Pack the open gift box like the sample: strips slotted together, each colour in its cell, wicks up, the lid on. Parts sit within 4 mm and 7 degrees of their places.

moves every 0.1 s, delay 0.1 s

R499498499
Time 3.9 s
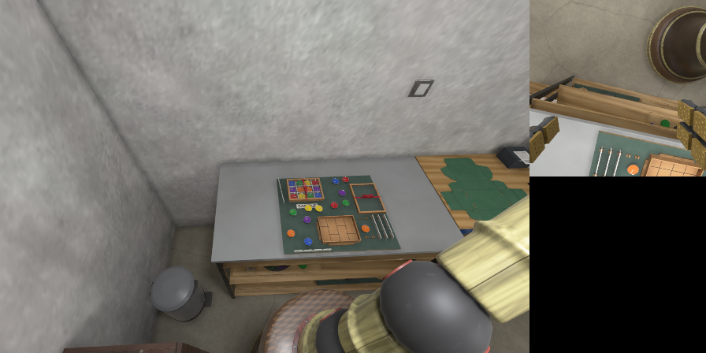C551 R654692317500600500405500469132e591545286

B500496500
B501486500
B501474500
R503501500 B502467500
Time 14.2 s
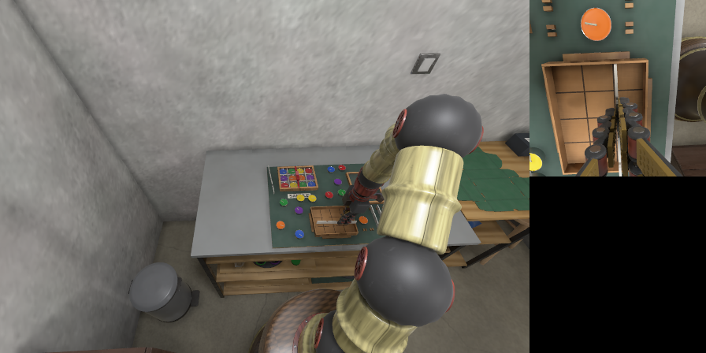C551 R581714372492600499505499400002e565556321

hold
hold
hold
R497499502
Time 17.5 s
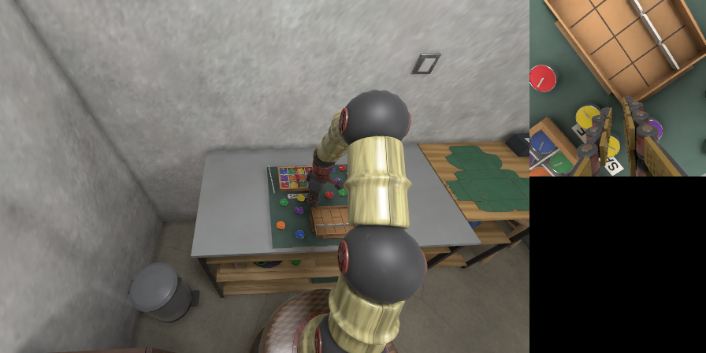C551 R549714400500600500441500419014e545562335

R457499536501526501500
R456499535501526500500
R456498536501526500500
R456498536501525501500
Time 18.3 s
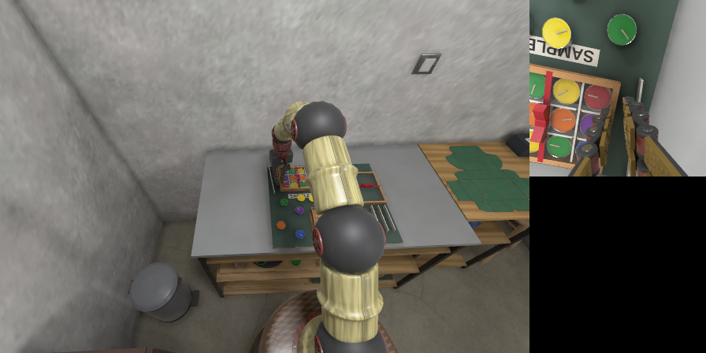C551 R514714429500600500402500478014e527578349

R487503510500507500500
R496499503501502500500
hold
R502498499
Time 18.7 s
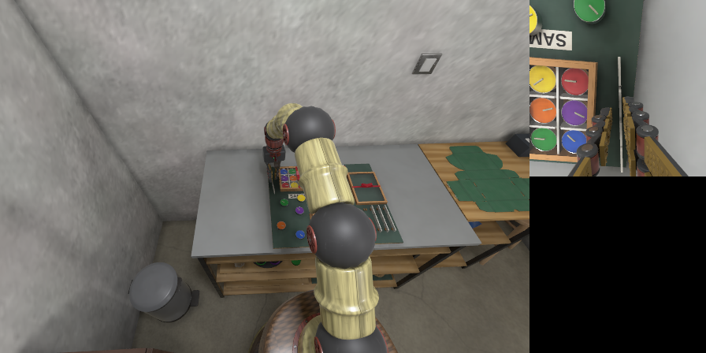C551 R511716432500600500401500484014e525581350

R501499500
R499502501500501501500
R497505501500502501500
R498509500
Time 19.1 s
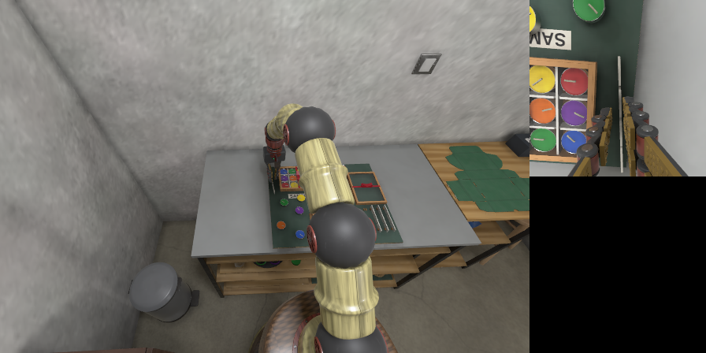C551 R510717433499600500401499485014e525582351

R499512499501500500486
R500510499
R500505499
R501501499
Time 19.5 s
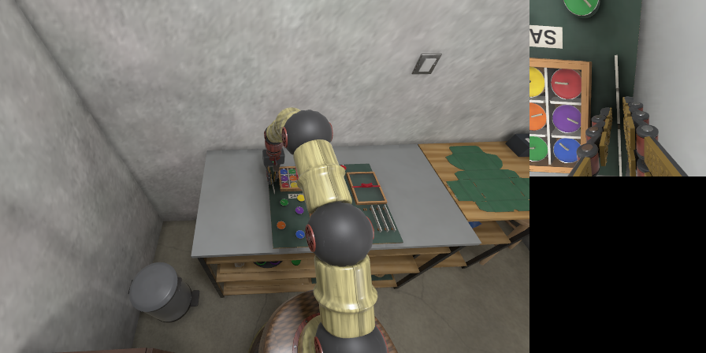C551 R510721433499600501401499485010e524585352

hold
hold
hold
hold
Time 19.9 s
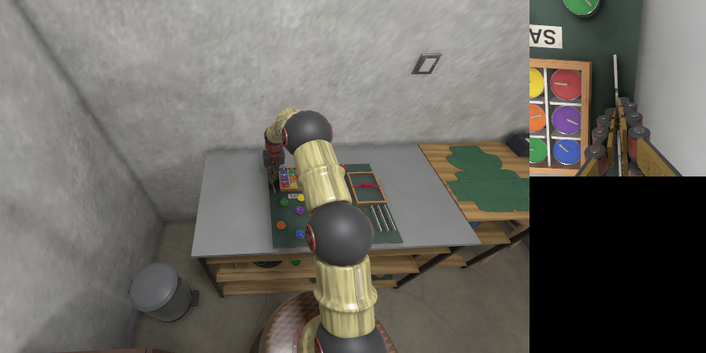C551 R510722433499600501401499485002e525585352

hold
R501485498500502500500
R504471496500505500500
R515464489501515500500
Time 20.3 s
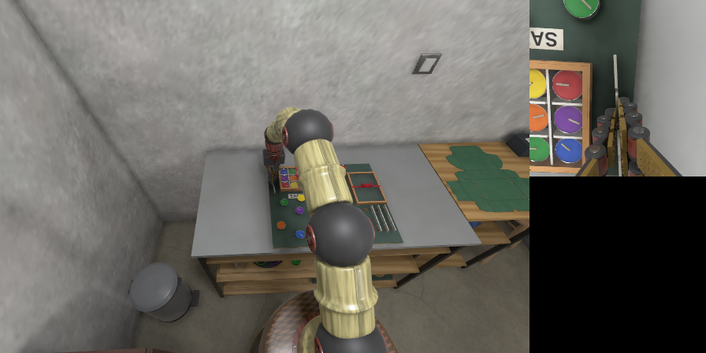C551 R510716432499600501401499488002e525581350

R526469479500525500500
R535480473501530500500
R540491470500530499500
R542499468500530499500
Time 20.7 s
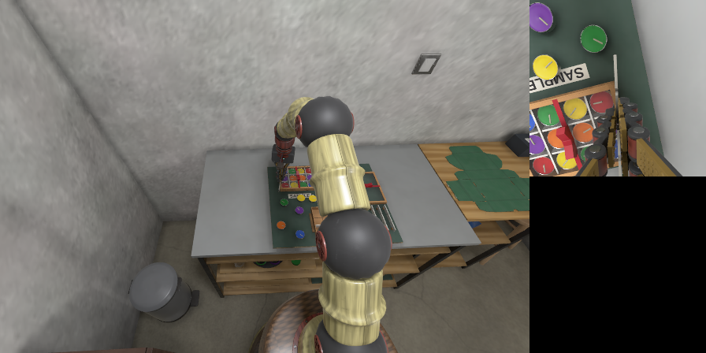C551 R524708423500600503404499527002e532569342

R542499468500530499500
R541498467501530499500
R541498467501530499500
R541498467500530499500
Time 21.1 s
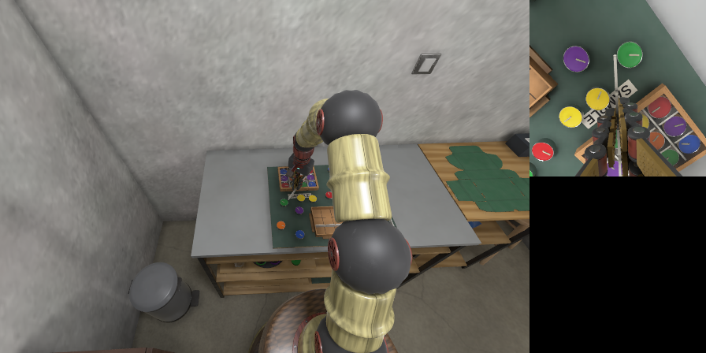C551 R541708409502600504425499566002e540562335

R542499468500531498500
R542499468500531498500
R541499467500530498500
R541502467500530498500
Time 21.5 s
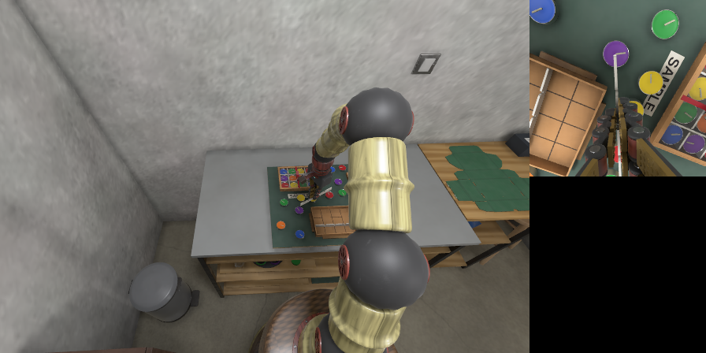C551 R559708396504600503461499592002e548557329

R539506468500529498500
R531511475500523498500
R521513482499515499500
R510509491500507499500
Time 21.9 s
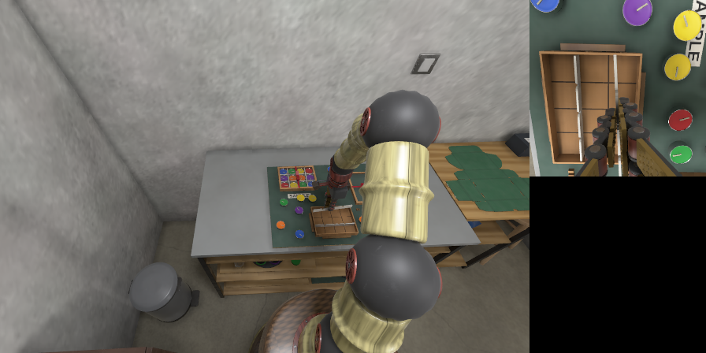C551 R572713386506600501494500600002e555558327

R503502497500502499500
hold
hold
hold
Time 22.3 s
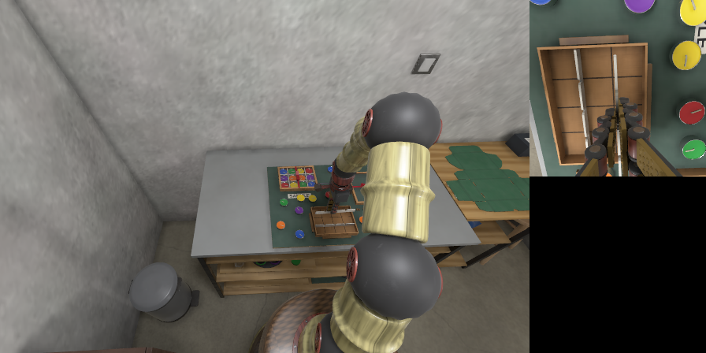C551 R573714385507600501495500600002e555558327

hold
R497498497
R496499494
R496503494
R497507497
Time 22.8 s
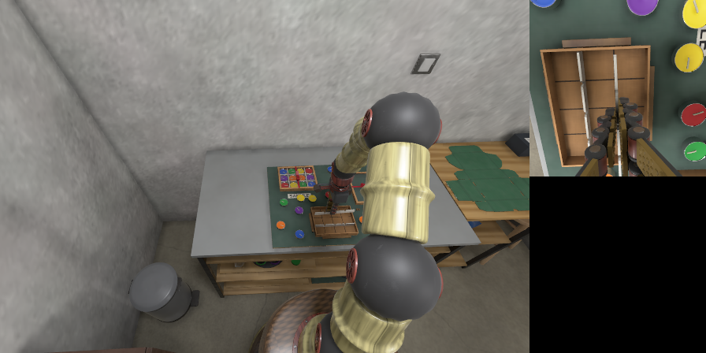C551 R572715384507600501495500600002e555558327

R496506499
R496502499
R497500499500500502500
R499501499500500504500
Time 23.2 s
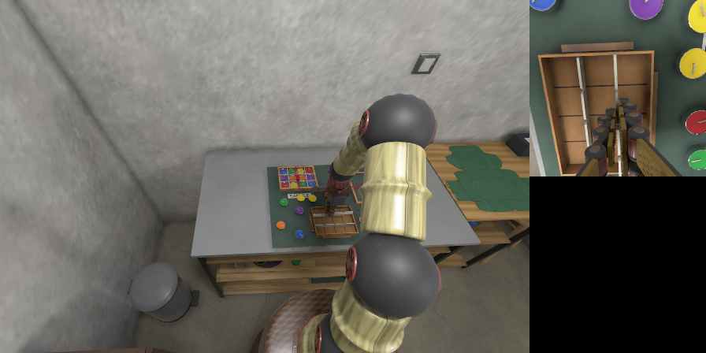C551 R571717384506600500495500600002e555560328

R501503499500500505500
R501504499500500505500
R501506499
R501508499500500501510
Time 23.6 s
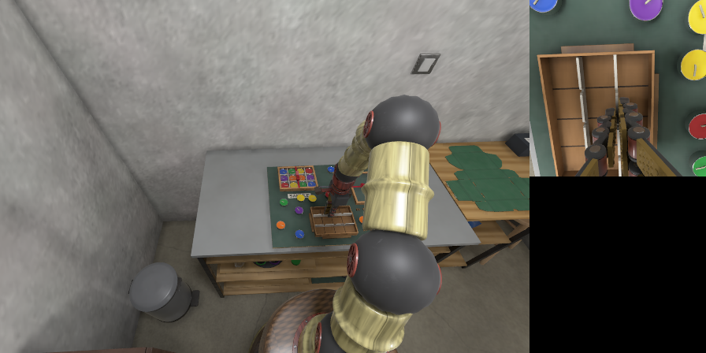C551 R571719384500600500495500600002e558562329

R500506499500500500508
R499502499
hold
hold
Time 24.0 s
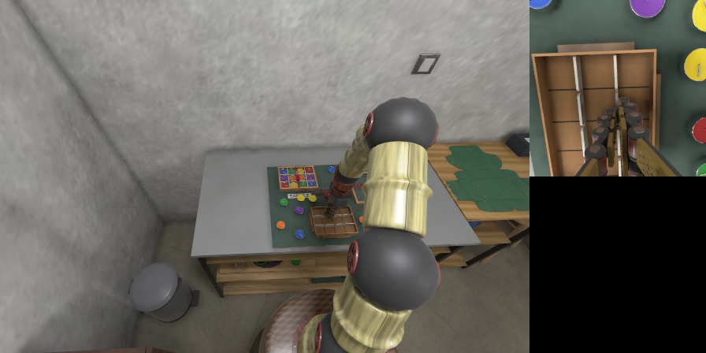C551 R571722384500600500495500600008e558563331

R500498499
hold
hold
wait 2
R503485499501496500503
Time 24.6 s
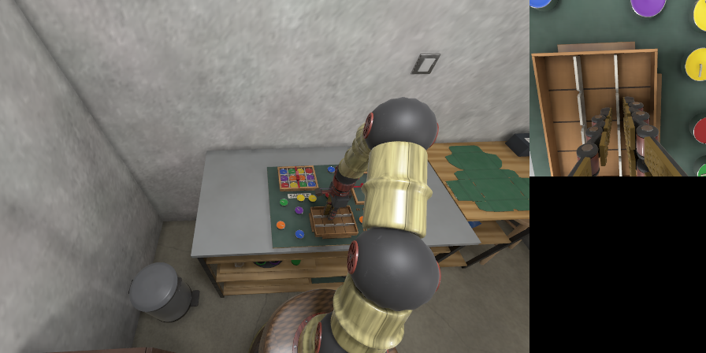C551 R571722384500600500495500600014e558563331

R509474499501490500503
R523476500501481500503
R536488500500473500503
R544496501499469500500
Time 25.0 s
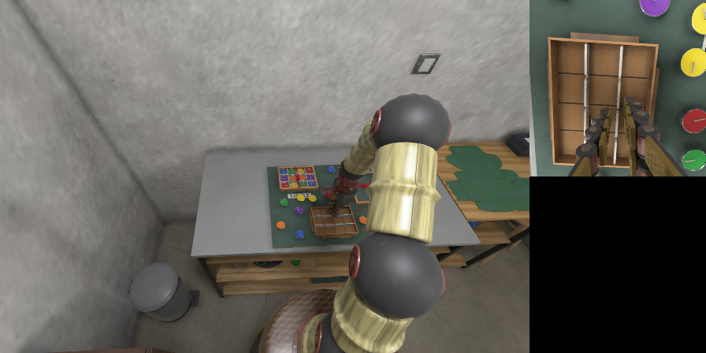C551 R578714384500600501476499597017e563559327

R546498502500468500500
R546499501500468499500
R545498500500469499500
R544498500500469499500
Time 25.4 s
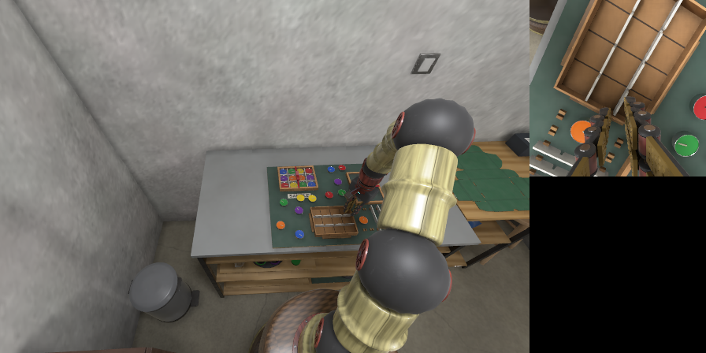C551 R597714385499600500435499576017e572562326

R545498500501468499500
R546498500501468499500
R546498500500468499500
R545499500500468499500
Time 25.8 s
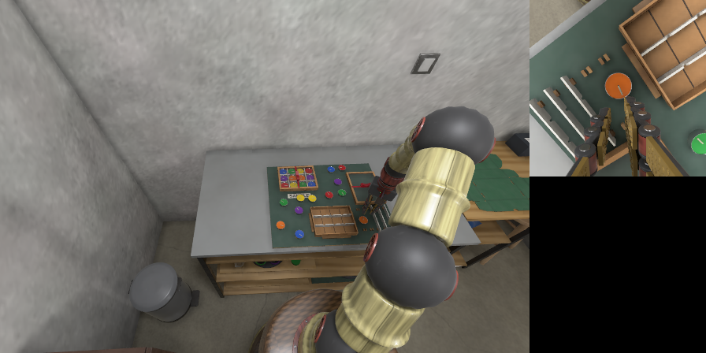C551 R616714385499600501408499539017e582566326

R544500500500469499500
R538503499500475499500
R530504500500483499500
R516503500501491499500
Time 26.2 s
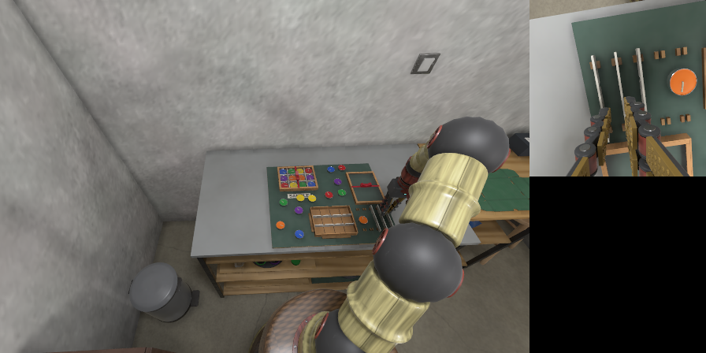C551 R633715385499600500400499500017e591572326

hold
hold
R498497499500500500500
hold
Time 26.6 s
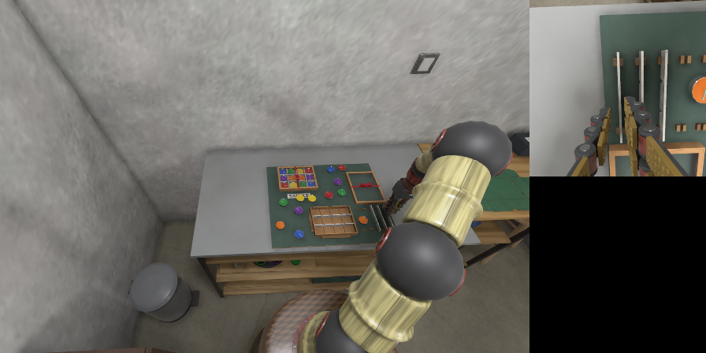C551 R636716385500600501400500495017e591572326

hold
R499502497
R498505496
R498508496
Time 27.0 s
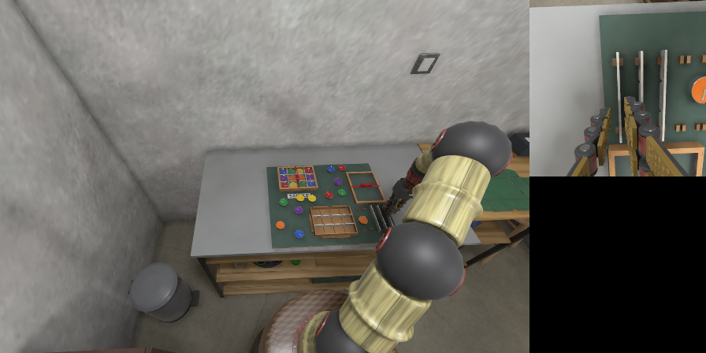C551 R636717385499600500400499495017e592573327

R499508498500500499483
R499507499
R499504500
hold
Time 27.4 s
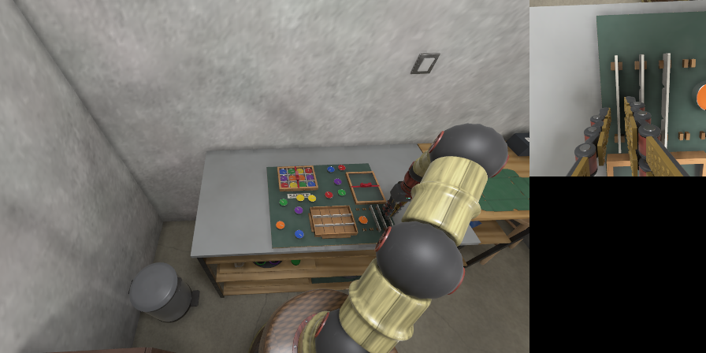C551 R636721385500600500400500495017e592575328

hold
hold
hold
hold
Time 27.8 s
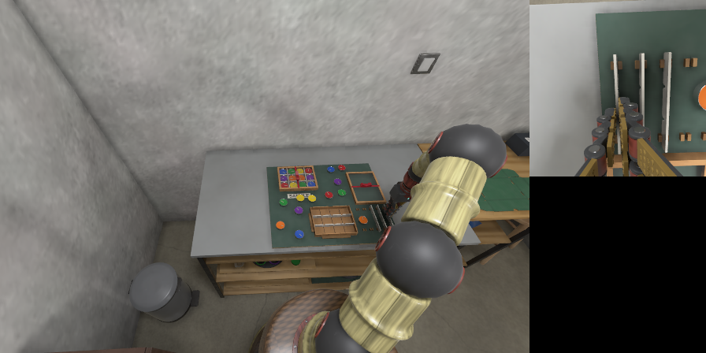C551 R636721385500600500400500495003e592575328

R500499499
hold
hold
R497485498501500500500
